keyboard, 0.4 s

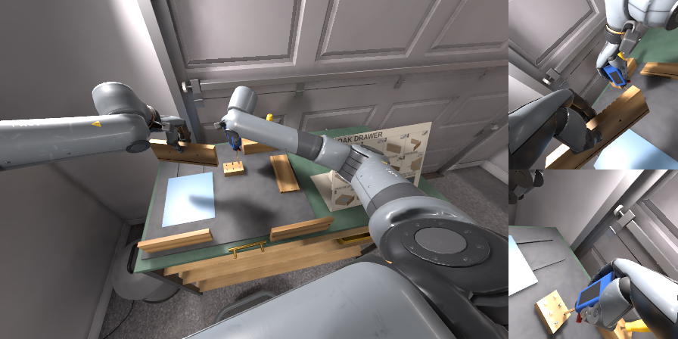R -85 430 544, 7 100 4, -52 0 86, 37, tips 17 21 123, 26 71 125, 6 76 125, -14 67 121. L -235 367 422, 0 100 0, -20 0 -98, 11, tips 17 -34 123, 25 -62 124, 6 -62 125, -14 -61 121. Base. Camera 635, 0 75 66, 100 0 0

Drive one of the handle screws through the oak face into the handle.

R> a1 f4 s1 x15 L> x11
